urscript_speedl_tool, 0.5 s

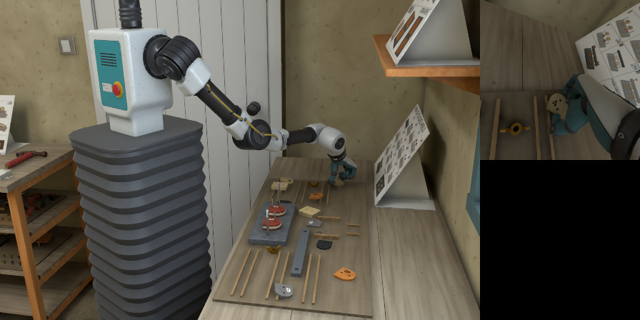R 338 671 1648, -13 99 4, 72 7 69, 31, tips 16 15 107, 16 79 107, 6 44 74, -10 40 66, -22 39 59. Base. Camera 1486, -1 32 95, 100 4 0

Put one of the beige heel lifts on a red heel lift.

speedl(in_tool([0.000, -0.001, 0.006, 0.00, 0.00, 0.00]), a=5)
rq_move(192)
set_thumb([0.000, 0.011, -0.001])
set_index([0.000, -0.010, 0.000])
set_middle([0.000, 0.000, 0.000])
set_ring([0.000, 0.000, 0.000])
set_little([0.000, 0.000, 0.000])
set_base([0.000, 0.000, 0.000])
